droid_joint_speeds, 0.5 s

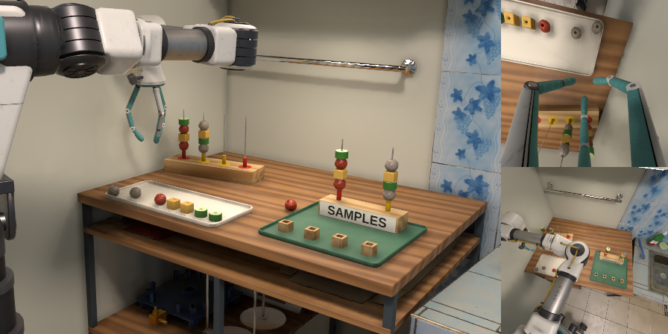R joints 65 85 -60 106 87 -93 20, 470 -561 144, 0 -1 -100, 100 1 0, 41, tips 0 -27 200, 23 13 200, -24 13 199. Torso joints 329. Base. Camera -1031 156 501, 79 -56 -26, -57 -82 2

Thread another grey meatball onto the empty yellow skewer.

[-0.25, 0.23, -0.18, 0.58, -0.14, 0.40, 0.40, 0.77, 0.000, 0.000, 0.000, 0.000, 0.000, 0.000, 0.000, 0.000, 0.000, 0.000, 0.000, 0.000, 0.000]
